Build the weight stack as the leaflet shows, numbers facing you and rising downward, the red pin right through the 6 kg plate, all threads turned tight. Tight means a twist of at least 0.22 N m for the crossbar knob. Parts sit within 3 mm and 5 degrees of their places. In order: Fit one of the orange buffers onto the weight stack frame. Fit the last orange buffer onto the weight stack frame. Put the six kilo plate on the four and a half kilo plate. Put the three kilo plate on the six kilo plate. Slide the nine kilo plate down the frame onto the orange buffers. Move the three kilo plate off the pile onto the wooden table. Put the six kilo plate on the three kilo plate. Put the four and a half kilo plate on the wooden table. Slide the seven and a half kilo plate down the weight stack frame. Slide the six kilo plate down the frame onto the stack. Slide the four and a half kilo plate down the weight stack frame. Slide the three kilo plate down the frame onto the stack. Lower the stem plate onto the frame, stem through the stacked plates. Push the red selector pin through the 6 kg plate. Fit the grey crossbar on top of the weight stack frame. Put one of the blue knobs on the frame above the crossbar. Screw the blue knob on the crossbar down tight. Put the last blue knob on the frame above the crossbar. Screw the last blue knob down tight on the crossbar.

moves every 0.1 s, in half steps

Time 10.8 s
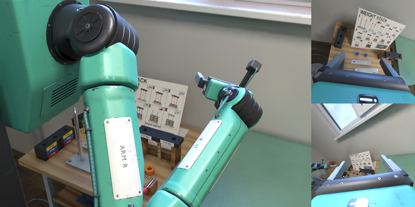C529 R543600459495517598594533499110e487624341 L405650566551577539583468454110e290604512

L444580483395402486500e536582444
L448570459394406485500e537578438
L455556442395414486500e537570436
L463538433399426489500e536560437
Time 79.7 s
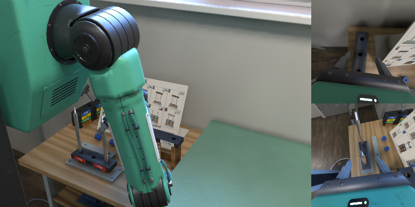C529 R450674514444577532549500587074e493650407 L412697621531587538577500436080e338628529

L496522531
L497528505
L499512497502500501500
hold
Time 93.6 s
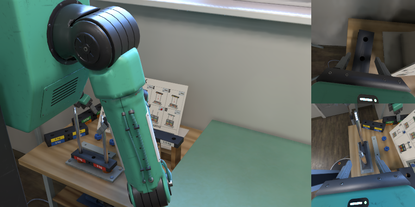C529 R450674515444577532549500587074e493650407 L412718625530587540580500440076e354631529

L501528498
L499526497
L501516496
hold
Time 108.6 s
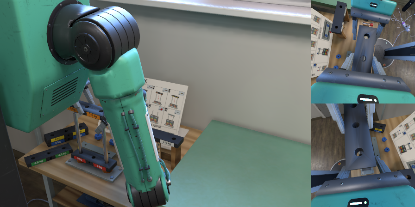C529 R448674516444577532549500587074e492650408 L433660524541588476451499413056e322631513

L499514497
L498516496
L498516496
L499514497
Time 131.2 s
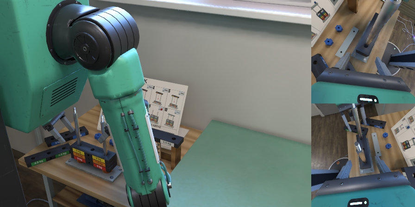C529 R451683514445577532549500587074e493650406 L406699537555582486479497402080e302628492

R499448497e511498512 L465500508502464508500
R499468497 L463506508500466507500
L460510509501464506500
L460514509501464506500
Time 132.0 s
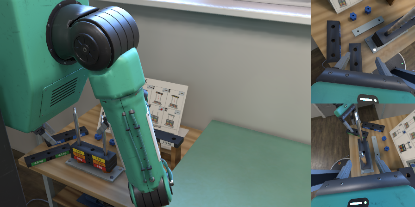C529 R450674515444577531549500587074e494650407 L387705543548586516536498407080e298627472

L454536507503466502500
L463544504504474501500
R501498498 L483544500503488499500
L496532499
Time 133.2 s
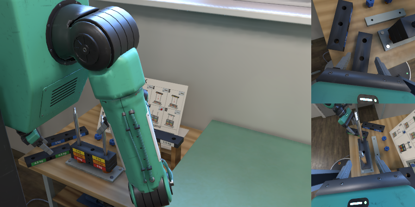C529 R450674514444577532549500587074e494650407 L380720544543587526553500415076e303632465

L501536498
L499532497
L500526500
L499516497
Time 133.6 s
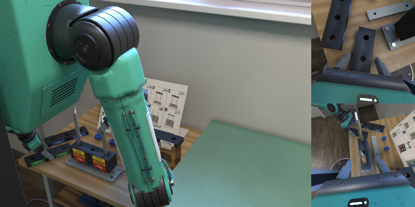C529 R450674514444577532549500587074e494650407 L380727544543587526553500415076e306634467

hold
L499498497
L501496498502500501460
L501498498502500501460
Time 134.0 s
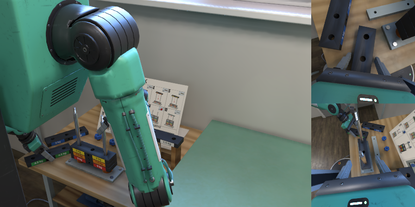C529 R450674514444577532549500587074e494650407 L380728544543587526553500415074e306634467

L499498497500500500460
L501498496499500502490
L501498496499500502490
L499498497500500500490
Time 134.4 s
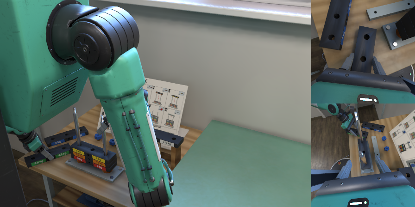C529 R450674515444577532549500587074e494650407 L380728544542587526553500415056e307634466

hold
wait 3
L502488494
L501478491
L506464485
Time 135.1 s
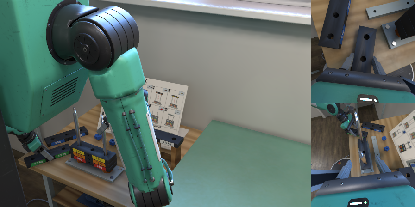C529 R450674515444577531549500587074e494650407 L380727543542587525553500415056e306634465

L508452481
L510442485501504498500e490490483
L512442496501506498500e491492499
L517446504503506499500e490494510
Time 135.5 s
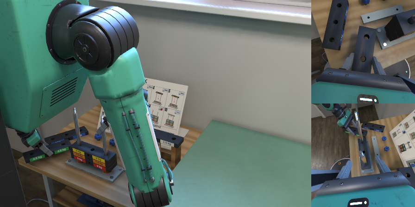C529 R450674514444577532549500587074e495650407 L381719541542587525551500414056e304632462

L518450505503506499500e491494513
L517450504501506498500e491494513
L518450502501506498500e493494514
L516450501501506498500e493494514
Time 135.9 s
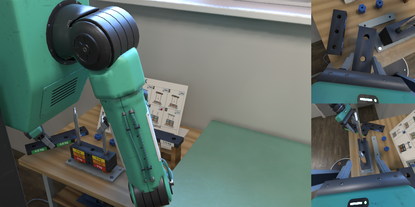C529 R450674515444577531549500587074e495650407 L385710542543588522547500412056e302631465

L516448501e491492516
L515450503501504498500e493494517
L518452502501506498500e495494518
L518450502501508498500
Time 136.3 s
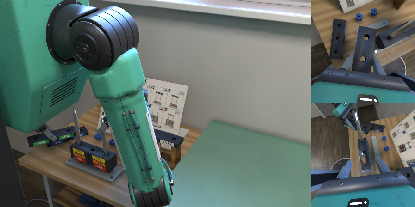C529 R450674515444577531549500587074e495650407 L389701543544587521543500410056e301630468

L516450501501508498500
L516450501501508498500
L517452500501508498500
L517452500503508499500
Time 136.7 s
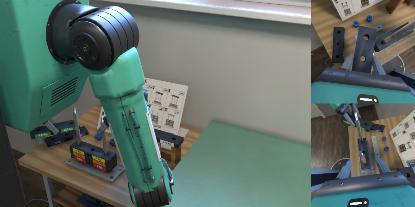C529 R450674515444577531549500587074e494650407 L392692544545587518537500407056e299628473

L520450499501510498500
L520450499501510498500
L519450501501510498500
L518452498500510500500
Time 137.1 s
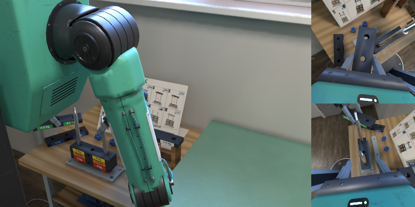C529 R450674515444577531549500587074e495650407 L396685545546587515531500405056e299627478

L520450499500512500500
L520450499501514498500
L522450500501514498500e507500529
L520452499501512498500e508502527
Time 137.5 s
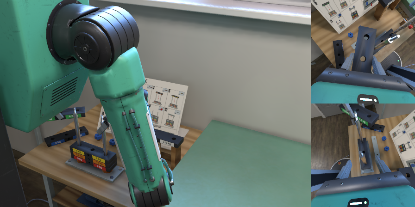C529 R450674515444577531549500587074e494650407 L400676545547587510522500402056e299627485

L521450498501512498500e507498532
L519452496501514498500e507494536
L521450498501516498500e508494537
L521450498501514498500e512496540
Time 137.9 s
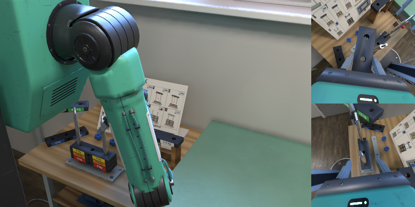C529 R450674515444577532549500587074e495650407 L405668545548587506512500401056e301626492

L522450496500514500500e513496538
L525454493500516500500e516498537
L526454491501518498500e517498539
L526456486499518497500e518500534
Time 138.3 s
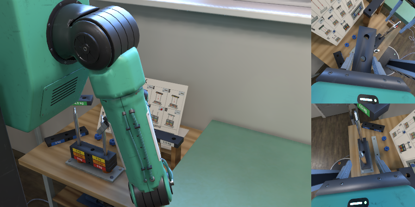C529 R450674515444577531549500587074e494650407 L410659545548588500500500400056e304626500

L530458482501518498500e522502535
L536464472501520498500e531506533
L542470463498524499500e536510529
L543480455498524499500e536512522
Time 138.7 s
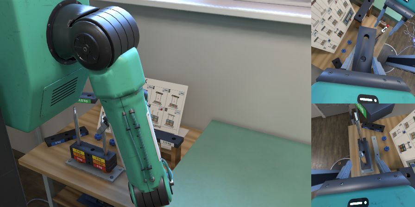C529 R450674515444577532549500587074e494650407 L418653540547588490482499402056e310627507

L541492451501522498500e534516514
L539498447501520498500e533518508
L538498448498520499500
L536500454498524499500
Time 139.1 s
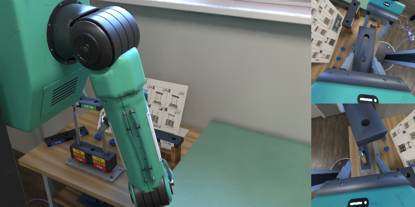C529 R450674515444577531549500587074e494650407 L426654531546588484468499405056e318631509

L535502463500526500500
L527500478500522500500
L518498488498514499500
L507494493499508497500
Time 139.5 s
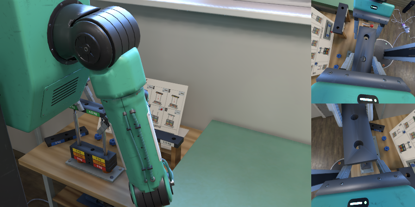C529 R451674515444577531549500587074e494650407 L433656524541588476452498412056e324633512

hold
hold
hold
R496498499 L498496499
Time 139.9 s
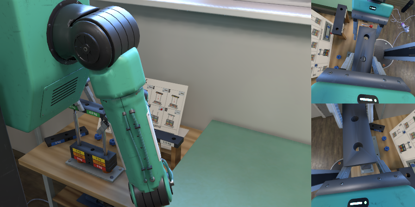C529 R450674515444577532549500587074e494650407 L433656524542587475451499413056e325633512

R491498503501500503500 L496504499
R488498504 L494510498
R489498502 L495512497
R493498500 L497514498
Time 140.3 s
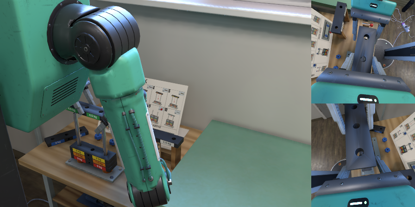C529 R448674516443576531549501587074e493650408 L433660524542587475451499413056e323633511

L498514496
L499514497
L499514497
L498514499
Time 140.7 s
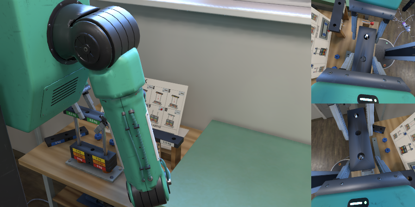C529 R448674516443576532549501587074e493650408 L433665524542587475451499413056e323634509

L499514497
L498526499
L498534499
L498536499
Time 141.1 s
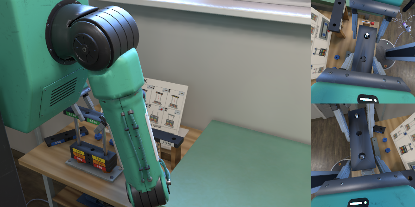C529 R448674515444576532549500587074e493650408 L433667524543587475451500413056e322634508

R500498500500500500460 L498532499
R500498500500500500460 L498526499
R501498498500500500460
R499498497500498500490 L498514499501498503500
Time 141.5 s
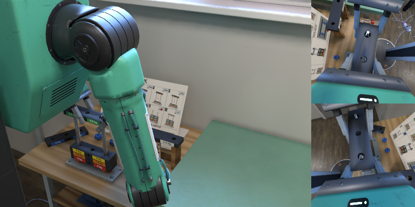C529 R448674516444576532549500587056e493650408 L433670524543587475450500413056e322634508

R499498497500498500490
R499498497500498500490
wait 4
L499520497501498503514
hold
hold
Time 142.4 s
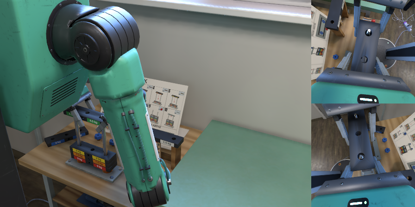C529 R448674516443576532549500587056e493650408 L433672524543587476451500413070e322634507

hold
L498490496
L499476497e506502502
L501468498
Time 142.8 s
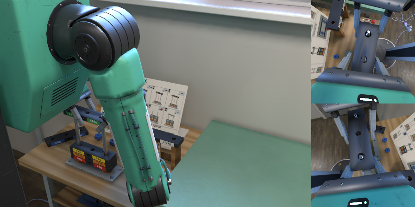C529 R448674516443576532549500587056e493650408 L433670524542587476451499413070e323635507

L501466498
L498472499
hold
hold
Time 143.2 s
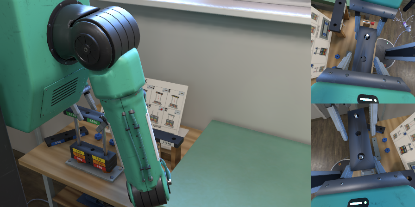C529 R448674516443576531549500587056e493650408 L433665524542587476451499413070e323634509

L499500497500500500460
L499498497500500500460
L499498497500500500460
L501498498502500501490
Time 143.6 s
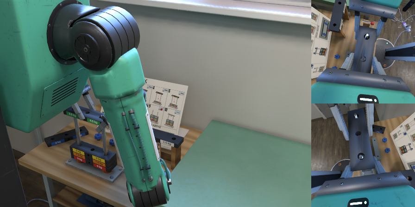C529 R448674516443576531549501587056e493650408 L433665524542587476451499413056e323634509

R499498497500500500520 L501498498502500501490
L501498498500500500490
hold
hold
hold
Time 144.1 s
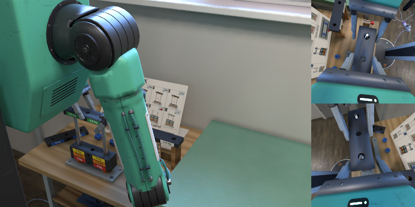C529 R448674516443576531549501587076e493650408 L433665524542588476451499413056e323634509

hold
R499498497501500498500 L501494498
L501492498
L501488498
L501486498
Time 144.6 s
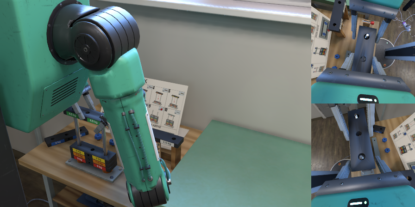C529 R448674516444577532549500587076e493650408 L433665524541588476451499413056e323634509

L501490496498498499500
R501500496 L499498494
L499506494498500499500
L498512496
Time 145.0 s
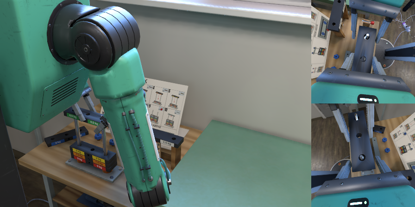C529 R448674516444577532549500587076e493650408 L433667524542587475451498413056e323634508

L498514499
L498514499
L499510497
R499498497501500498460 L498506496
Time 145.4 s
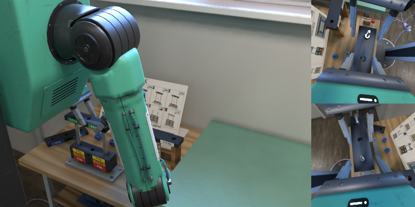C529 R448674516444577532549500587076e493650408 L433672524542587475451498413056e323635507

R499498497501500498460
R499498497502500501460 L498492499
R499498497502500501490
R501498496500500500490
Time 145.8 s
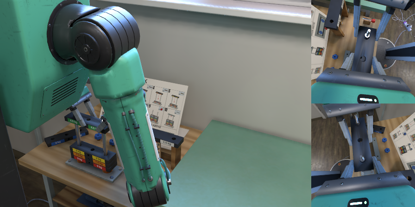C529 R448674516444576532549500587056e493650408 L433673524542587475451499413056e323635507

R501498496500500500490
hold
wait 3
L498498499
L498504499497498501514
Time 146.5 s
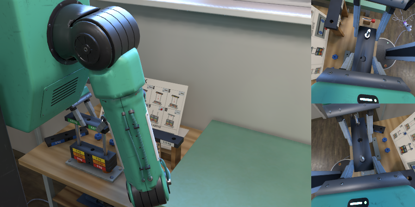C529 R448674516444577531549501587056e493650408 L433673524542587475451499413056e323635507

L498502499
L497498498
hold
L494502498
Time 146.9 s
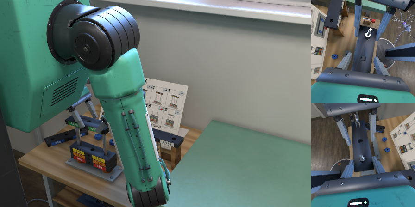C529 R448675516444577532550500587056e493650408 L433673524542587475452498413070e323635507

L474500509500500500500
L453500523499500497500
L441504530497500491500e445472491
L440508527492500483500e442472482
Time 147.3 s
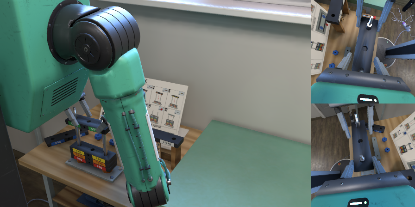C529 R448675516444577532550500587056e493650408 L425674529545585474452498413070e315631506

L451510522490502479500e450476480
L463508518492502480500
L480504511495500487500
L494500501
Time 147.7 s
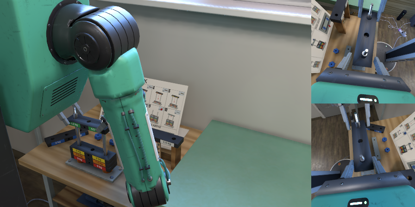C529 R448675516444577532550500587056e493650408 L416676533556577468451500413070e306627503

hold
L501498496502500501460
L499498497502500501460
L499498497500500500460
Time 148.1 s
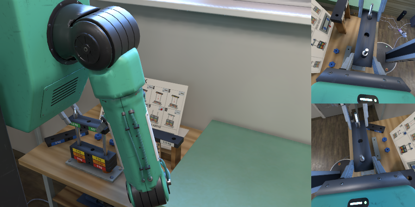C529 R448675516444577532550500587056e493650408 L416676533556577469451500413056e306627502

L499498494500500500490
R499496497 L499500494500500500490
R499514497 L499508494500500500490
R499538497 L499524494
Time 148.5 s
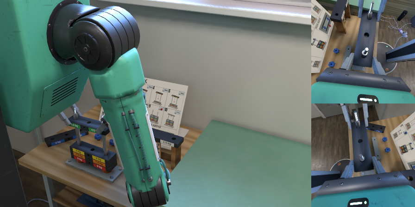C529 R448677516444576532549500587056e493650408 L416678533556577470451501413056e306627502

R499562497 L499546497
R501572498501500498500 L501562496
R501576498 L501570496
R501570498 L501568496
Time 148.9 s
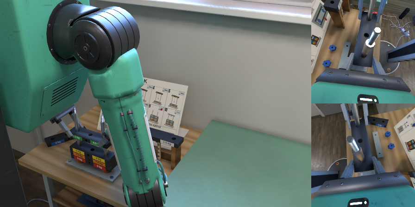C529 R448691516443576531549500587056e491650406 L416691533556577470452500412056e309630499

R502556497 L501554496
R502538497e501500503 L501536496
R502526497e503500502 L501524496
R502522497e501500503 L501520496
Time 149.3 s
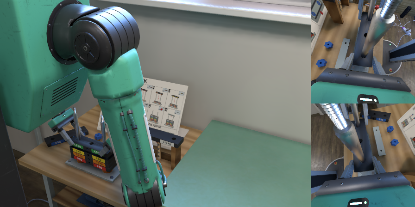C529 R448703516444576531549500587056e490650407 L416702533556577470452501412056e313633498

R501518498 L501518496
R501516498 L501516496
R501508498 L501508496
L501508496
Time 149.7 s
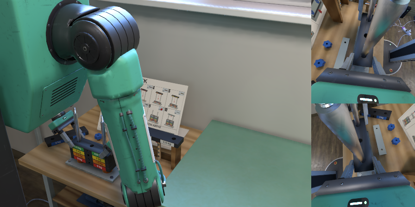C529 R448705516444576531549501587056e489650408 L416704533556577469451500413056e314634498

hold
hold
R501504498501500498518 L501508496499502502518
hold
hold
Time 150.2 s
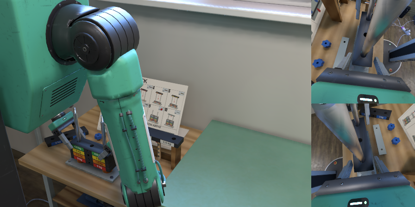C529 R448706516444577531549500587068e489651408 L416705533556577468451500413070e315634498

hold
R506484492 L496482499502500501500
R513462487 L485458504502498501500
R515436489 L473440511501490503506
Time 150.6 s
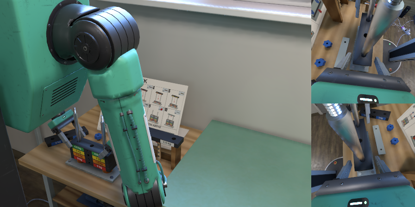C529 R449702515444577532549500587074e490650406 L415702534556577469451500413074e312632498

R508414491 L465434512500478507500
R505404493 L461436514500468510500e451470483
R502404497 L461442514502466511500
R501416498 L464450517500464510500
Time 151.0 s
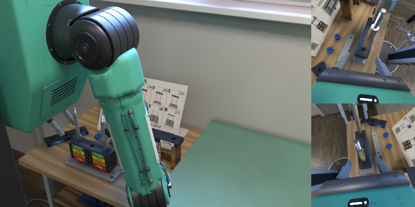C529 R450683514444577532549500587074e493650405 L407688537555581481470497404080e302626495

R498438499e513498513 L470460523500464510500
R498462499 L475478533500464510500
L482498544500464510500
R501494498 L494524554502464508500
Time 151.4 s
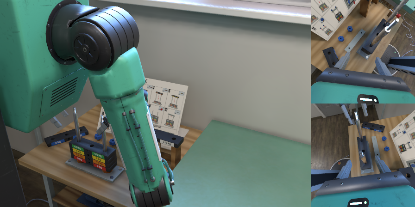C529 R450674515444577532549500587074e495650407 L401683543553584494494496400080e298623493

L505548567503466507500
L506562577502466504500
L501568580502466504500
L488564581502464504500e554538499
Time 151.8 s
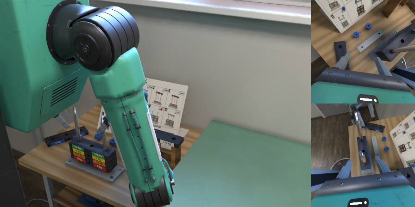C529 R450674515444577532549500587074e495650407 L401696561549587509523497403080e308631493

L472554580503464502500
L457550573504464501500
L452550566504466501500
L461552546503476502500
